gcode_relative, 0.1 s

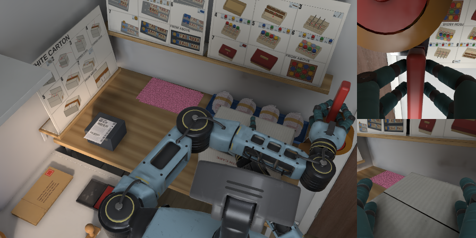R 579 148 1094, 83 54 -17, 54 -84 0, 112, tips 19 -66 131, 19 66 131, -19 65 132, -19 -67 131. L 576 -116 1287, 100 0 1, 0 100 1, 15, tips 19 15 130, 19 -16 130, -19 -17 131, -19 14 130. Base. Camera -211 -37 1993, 61 30 -74, 43 -90 -1

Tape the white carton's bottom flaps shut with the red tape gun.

T2 G91 G1 X0.2 Y1.3 Z-12.7 A0.0 B0.0 C0.0 S0.0
T2 M100 (thumb) 0.0 1.2 1.0
T2 M100 (index) 0.0 0.2 -1.4
T2 M100 (middle) 0.0 0.1 -1.0
T2 M100 (ring) 0.0 0.1 1.1
